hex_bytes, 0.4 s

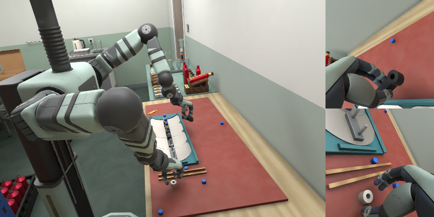R -22 587 611, 0 100 0, 82 0 57, 41, tips 13 12 105, 20 66 106, 6 66 105, -8 34 55. L 76 520 968, 1 100 1, -75 1 -66, 9, tips 12 -28 104, 20 -50 105, 6 -50 105, -9 -37 47. Base. Camera 1434, -4 43 90, 99 10 0

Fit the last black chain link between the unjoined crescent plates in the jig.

80D80780E7FA7F67CF7B180080080080080080080080080080080080096ECAC84581B7F0C5DFFF800800800800800800800800800800800800800800800
